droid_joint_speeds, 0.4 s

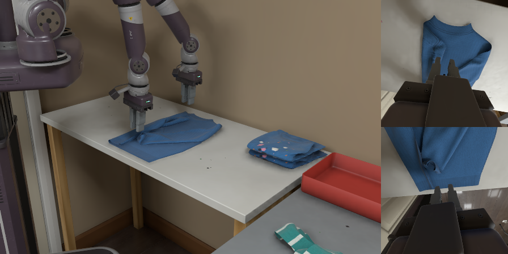R joints -27 24 69 79 35 11 -42, 308 -36 88, -7 9 -99, 55 -82 -11, 20. L joints -5 59 28 60 -5 36 43, 527 160 99, -3 6 -100, 56 -83 -7, 22. Torso joints 849. Base. Camera 195 -1341 624, 20 90 -38, 97 -22 0

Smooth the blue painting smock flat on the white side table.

[-0.05, 0.33, -0.72, 0.59, -0.56, -0.30, 0.59, 0.79, 0.03, -0.11, 0.03, 0.08, 0.20, -0.08, -0.19, 0.77, 0.000, 0.000, 0.000, 0.000]
